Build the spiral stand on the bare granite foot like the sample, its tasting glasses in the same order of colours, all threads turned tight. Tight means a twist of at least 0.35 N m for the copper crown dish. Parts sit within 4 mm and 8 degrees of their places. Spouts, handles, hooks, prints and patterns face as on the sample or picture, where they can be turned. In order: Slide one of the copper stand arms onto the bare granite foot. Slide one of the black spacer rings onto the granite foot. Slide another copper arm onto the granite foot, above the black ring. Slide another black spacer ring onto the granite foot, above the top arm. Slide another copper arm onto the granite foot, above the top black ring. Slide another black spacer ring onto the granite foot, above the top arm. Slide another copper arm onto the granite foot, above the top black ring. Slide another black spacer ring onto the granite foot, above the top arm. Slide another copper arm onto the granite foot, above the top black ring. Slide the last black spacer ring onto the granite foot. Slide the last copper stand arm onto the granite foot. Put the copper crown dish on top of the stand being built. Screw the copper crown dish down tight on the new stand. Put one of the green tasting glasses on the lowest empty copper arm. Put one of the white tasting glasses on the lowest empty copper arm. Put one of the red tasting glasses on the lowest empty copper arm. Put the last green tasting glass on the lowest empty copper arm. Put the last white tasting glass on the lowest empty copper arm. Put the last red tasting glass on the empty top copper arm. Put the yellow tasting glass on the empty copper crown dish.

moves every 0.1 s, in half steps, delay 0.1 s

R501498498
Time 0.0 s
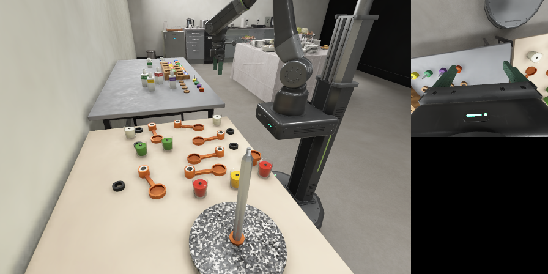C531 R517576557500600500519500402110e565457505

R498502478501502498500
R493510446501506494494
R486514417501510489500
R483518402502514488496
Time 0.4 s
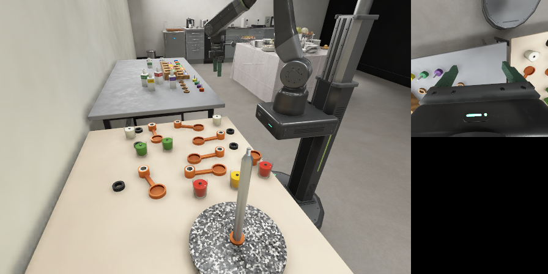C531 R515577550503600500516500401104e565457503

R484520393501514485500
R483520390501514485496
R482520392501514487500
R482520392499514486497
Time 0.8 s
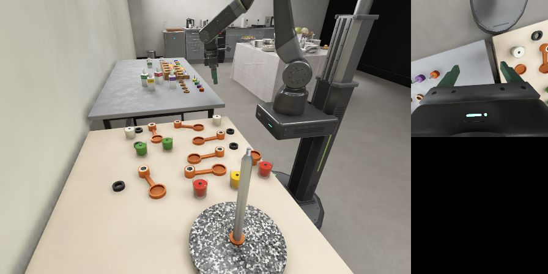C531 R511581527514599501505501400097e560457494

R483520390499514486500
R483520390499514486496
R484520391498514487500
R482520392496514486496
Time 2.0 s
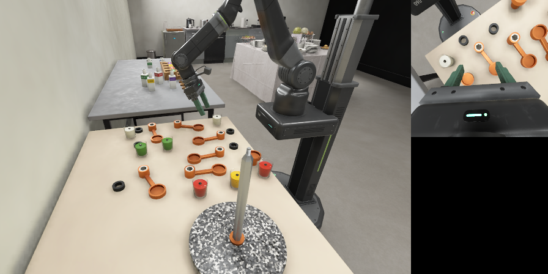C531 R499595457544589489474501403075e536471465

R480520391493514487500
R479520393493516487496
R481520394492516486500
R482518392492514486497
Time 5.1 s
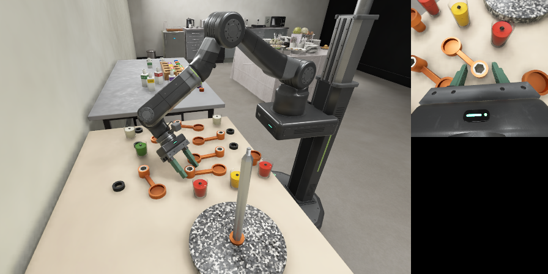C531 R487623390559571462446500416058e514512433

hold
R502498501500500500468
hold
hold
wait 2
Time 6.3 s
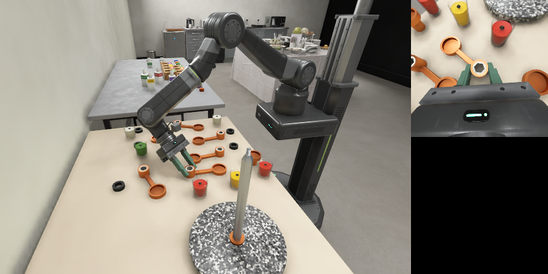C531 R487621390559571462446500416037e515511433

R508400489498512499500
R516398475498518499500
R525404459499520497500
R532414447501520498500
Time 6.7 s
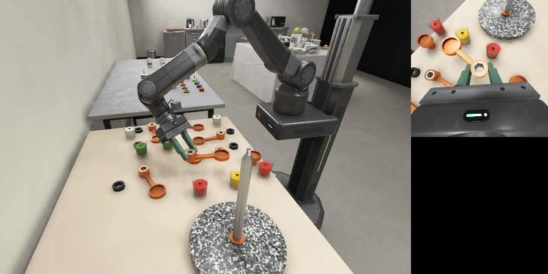C531 R489601387555571457439499421037e523496437

R533420440500520500500
R536424435500520500500
R538428432498518499500
R538432430498518499500
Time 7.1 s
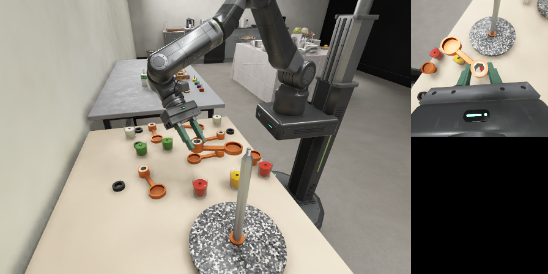C531 R496584374548572450428500431037e535484436

R540432431498520499500
R540432431500520500500
R540430431500518500500
R540430431498518499500
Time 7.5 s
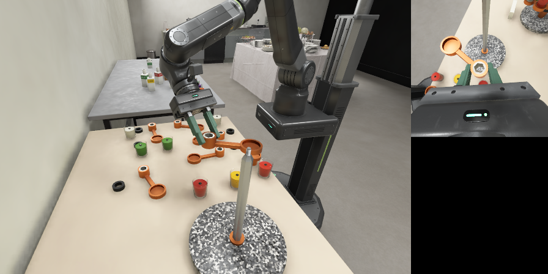C531 R504570359540572443419500442037e546476435

R540432431498518499500
R541434429498520499500
R540438426500520500500
R542450423500520500500
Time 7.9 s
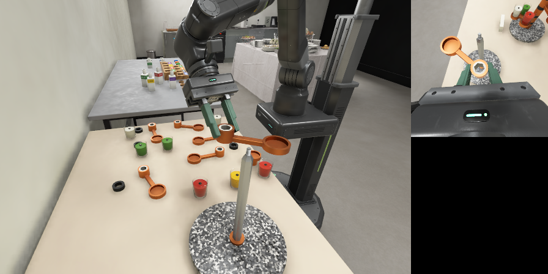C531 R512556343532571438411500454037e557470434

R546464420498520499500
R541482429498518499500
R533494445498512499500
R518500471498506499500
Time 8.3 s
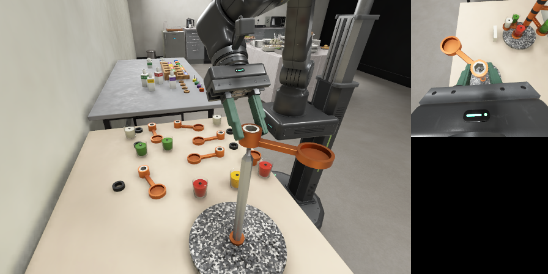C531 R521548326523572434405500468037e565469430

R507498492
hold
hold
R499488506
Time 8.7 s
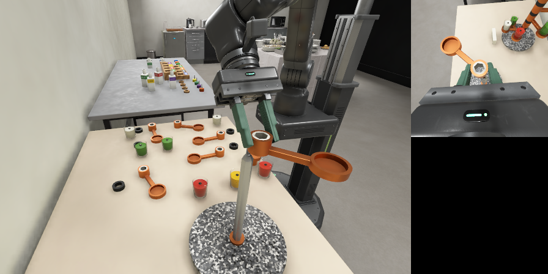C531 R523548322521571433405500470037e567469428

R494482511
R486492517
R482508520
R488510514
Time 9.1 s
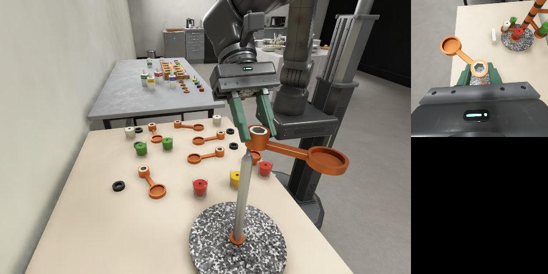C531 R522547323521571433405500470037e566469429

R496502507
hold
R503496504
hold
hold
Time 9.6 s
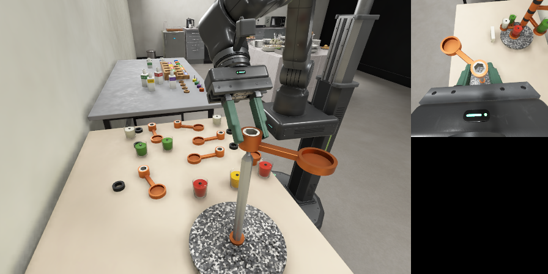C531 R520549325521571433405500470037e565469429

R501516503
R503536504498500499500
R504546502
R504548502
R501566503
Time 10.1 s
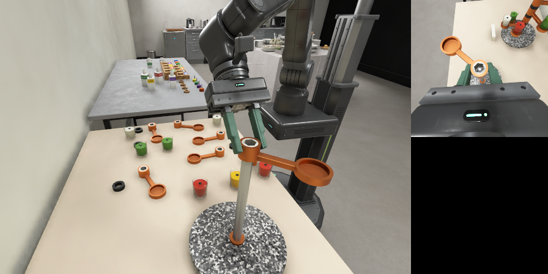C531 R520555325521571433405500470037e564471427

R501586503
R501596503
R503598504
R503600504
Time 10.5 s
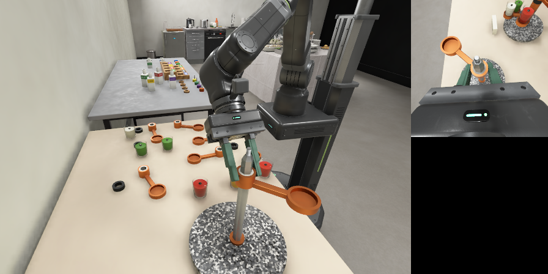C531 R520573325521571433405500470037e559477422

R501602503
R501602503
R503600504
R503590504
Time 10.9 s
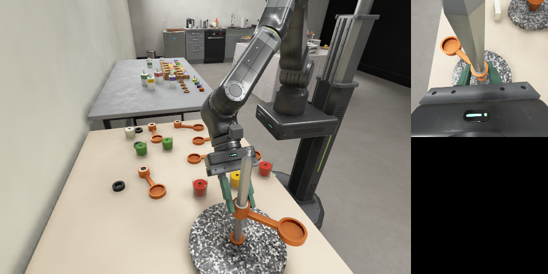C531 R520596325521571433405500470037e553487414

R504580502
R502556501
R501536503500500500513
R501514503
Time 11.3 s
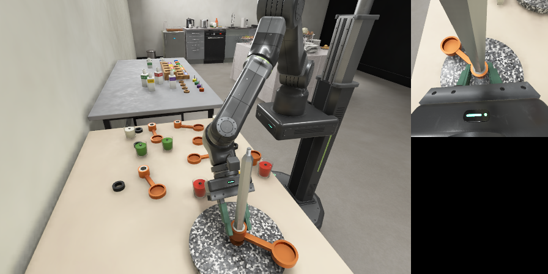C531 R520614325521571433405500470037e548498408

hold
hold
hold
hold
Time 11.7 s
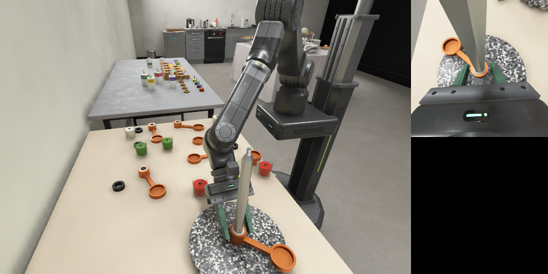C531 R520616325521571433405500470050e547499407

R494476524
R484456546
R455456557499502502500
R429474559500504500500
R411492554500506500500
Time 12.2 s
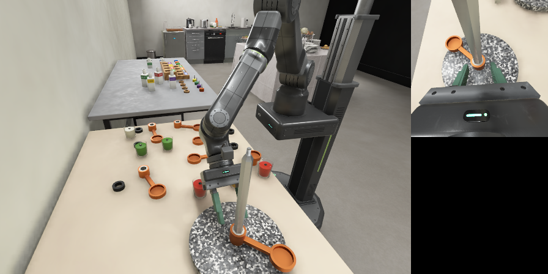C531 R515609332520571432404500471050e546493413

R407502549500506500503
R404506546500506500500
R402506546500506500500
R403508547500506500500
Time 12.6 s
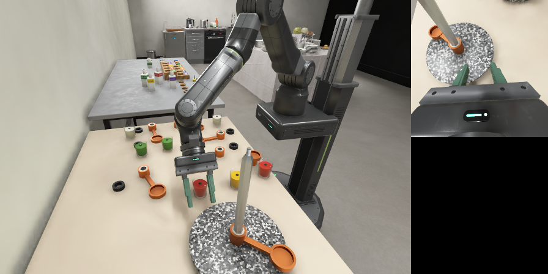C531 R495609343518571432403500475050e536496420

R404506546500506500500
R404508546500506500500
R404506546499506502500
R404506546499506502500
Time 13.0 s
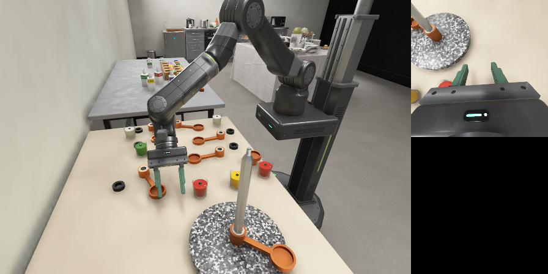C531 R474611353515571431402501479053e525503426

R404506546500506500500
R402508546500506500500
R402506546499506502503
R404506546499506502500
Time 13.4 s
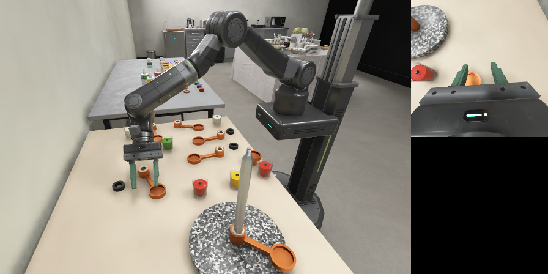C531 R453613362512571431401500483053e515513432

R407506545500506500500
R419506540500506500500
R437504532499506502500
R465500517
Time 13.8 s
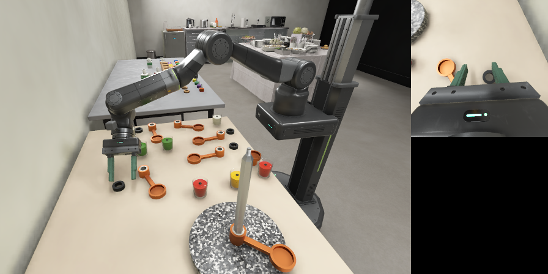C531 R433615372509571430401501487056e506527437

hold
hold
hold
R500520500
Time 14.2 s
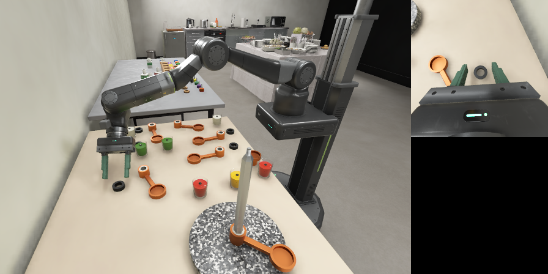C531 R428615374508571430401500489056e504531439

R501540498
R501544498
R502532501
R504516502
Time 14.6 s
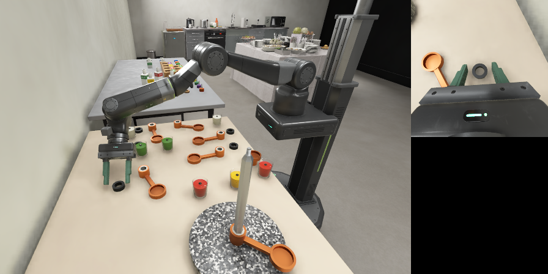C531 R428622373508571430401500489056e503536438

hold
hold
R501498503500500500469
hold
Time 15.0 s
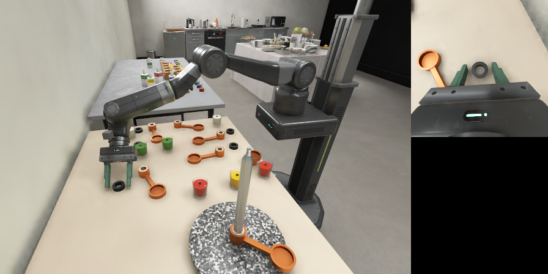C531 R428624373508571430401500489056e503537438

hold
R502496501
hold
hold
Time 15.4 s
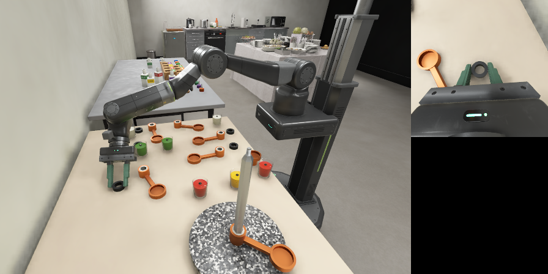C531 R428624373508571430401500489037e503537438

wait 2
R502464501
R504430500
R517408493
R536408483
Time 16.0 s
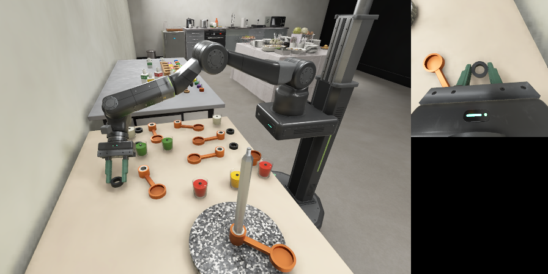C531 R428617373508571430401500489037e504532438

R559416471
R576430462
R583438457
R585438458500498500500
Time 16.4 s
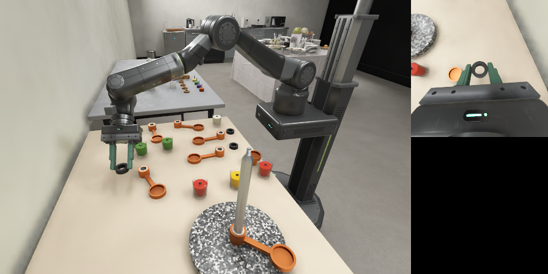C531 R439600367507571430401500489037e513512436

R585438458
R584440459
R585440458
R585438458
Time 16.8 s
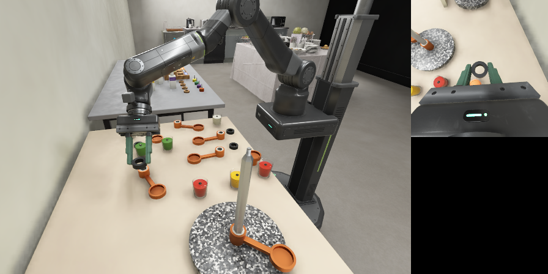C531 R457587358508571430401499488037e525496433

R585438458
R584440459
R584440459
R584438459
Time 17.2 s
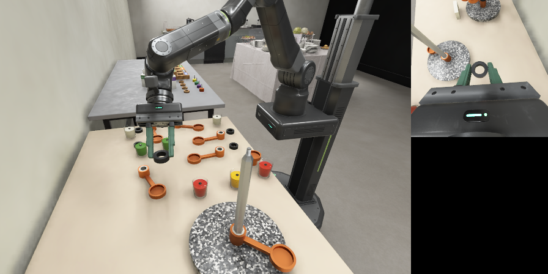C531 R475575348508571430401499488037e539483431

R585438458500498500500
R585438458
R584438459
R584440459
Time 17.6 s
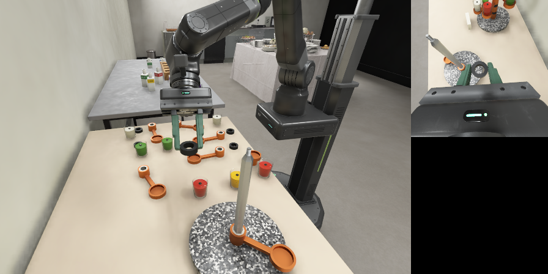C531 R493562339508571430401499488037e553474431

R585442458
R585450458
R578472463
R562494470
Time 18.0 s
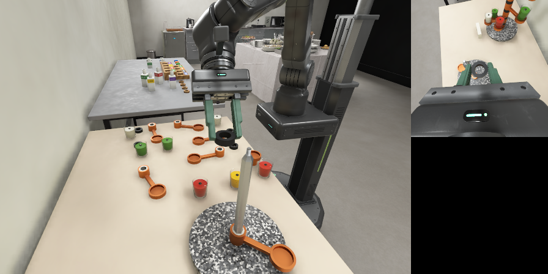C531 R511550329508571430401500488037e565468432

R536502483
hold
R501498503
hold
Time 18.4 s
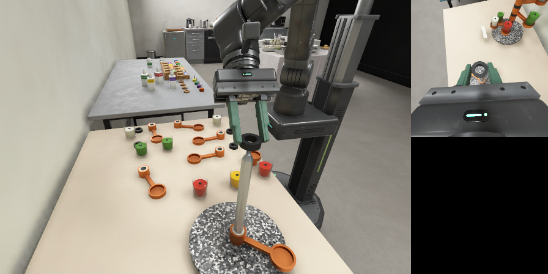C531 R520549325508571430401500488037e569467431

R501502503
R501518503
R501538503
R501550503
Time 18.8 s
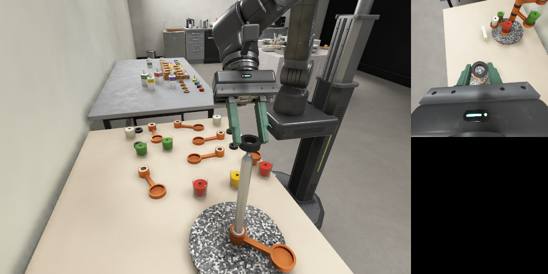C531 R520551325509571430401500487037e569467430

R501556503
R501574503
R501594503
R501606503
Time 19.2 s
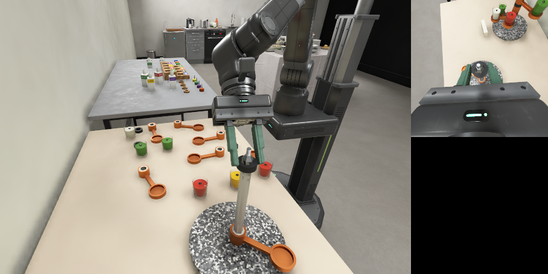C531 R520564325509571430401499487037e566471426

R501608503
R501608503
R501606503
R501600503
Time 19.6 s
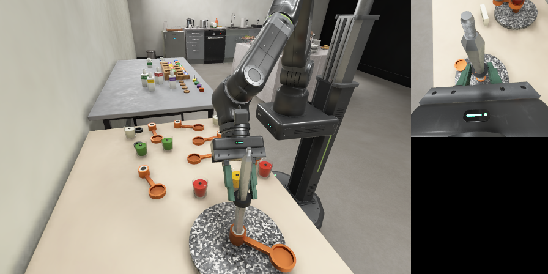C531 R520588325509571430401500488037e559481417

R503590504500498500500
R503566504
R501540503500500500513
R501516503
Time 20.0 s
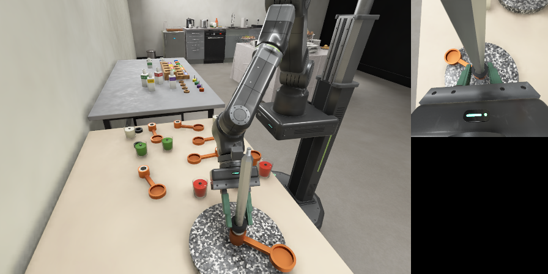C531 R520608325509571430401500487037e553491410

hold
hold
hold
hold
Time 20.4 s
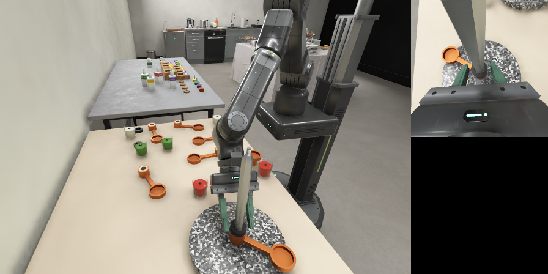C531 R520610325509571430401500487050e552493409

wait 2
R498476524
R493454546500502500500
R479444568498510499500
R462454577500518500500
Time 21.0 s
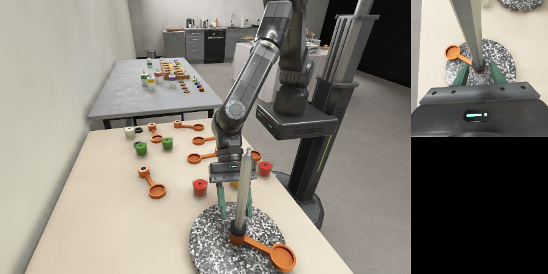C531 R518604331508571430401500489050e552488413

R443470578500520500500
R430486573500520500503
R420500570500520500500
R418506567500520500500
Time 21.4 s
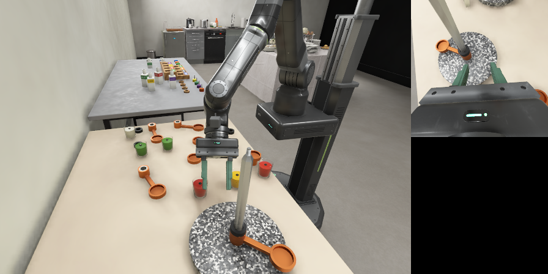C531 R505599347497571429400500504050e550481424

R417514564500518500500
R416516561500518500500
R414518560500518500500
R414516560502518501500
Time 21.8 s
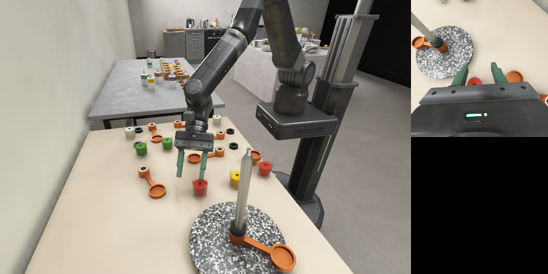C531 R487602361488571430402501517053e541483430

R416516561502518501500
R417516559499518502503
R414518560499518502500
R414518560500518500504
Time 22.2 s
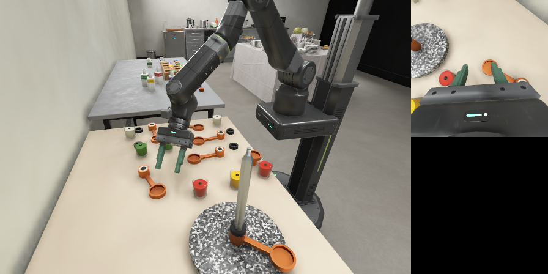C531 R468606373479571433405500530053e531487436

R416516561500520500500
R418514558500518500500
R428514552499516502500
R446512541499512502500
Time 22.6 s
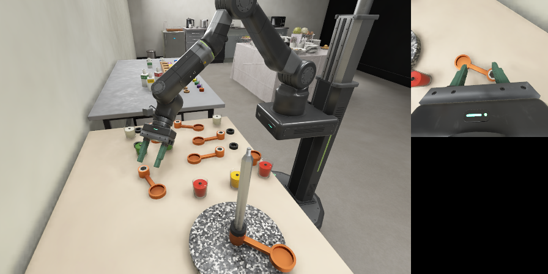C531 R450610386471571436409501542057e523493442

R471506523502508501500
R491498509
hold
hold
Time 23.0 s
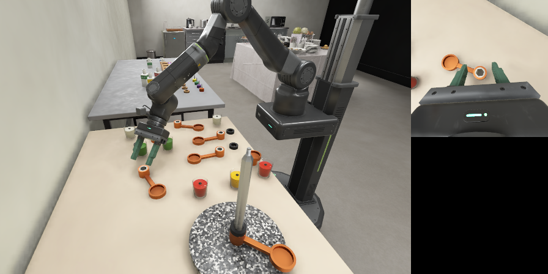C531 R444611390467571438412500547057e520495444

R502526501
R503550499
R502552501
R502536501
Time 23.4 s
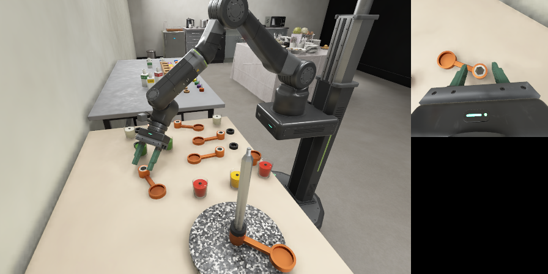C531 R444618390467571438412500547057e517499443

R502518501
hold
hold
R502496501497500501468
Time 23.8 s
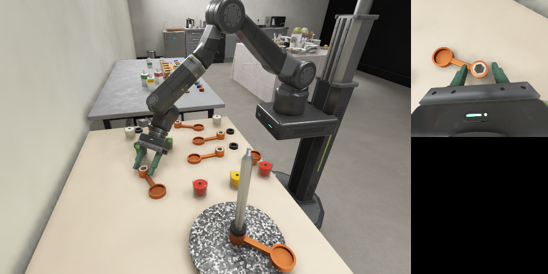C531 R444622390467571438412500547057e515503442

hold
R501498503500500500500
hold
hold
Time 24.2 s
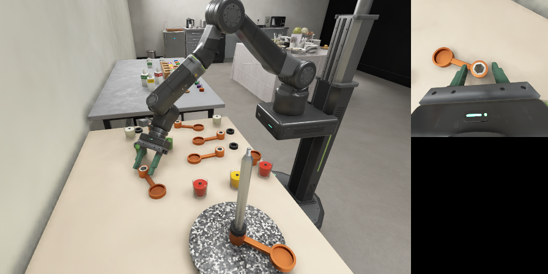C531 R444622390467571437412500547057e515503443

hold
hold
hold
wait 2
R502466501
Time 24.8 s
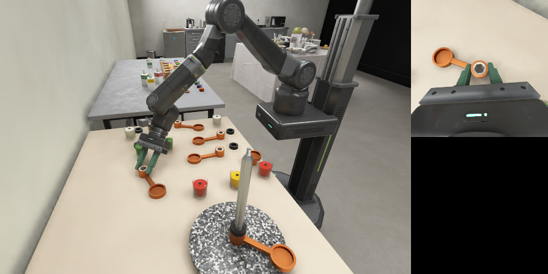C531 R444622390467571438412500547038e515503443

R503432499500498500500
R515408490500486500500
R529408480500476500500
R545418463498468499500
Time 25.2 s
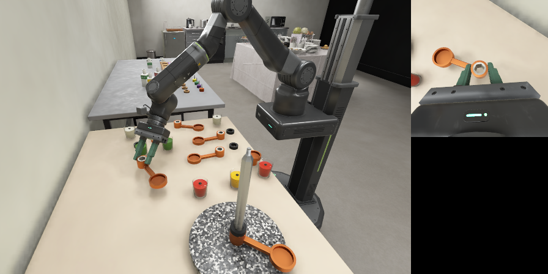C531 R446608388471571436409500541038e520495444

R561430451498464499500
R570436443498462499500
R573436442500462500500
R573436442500462500500
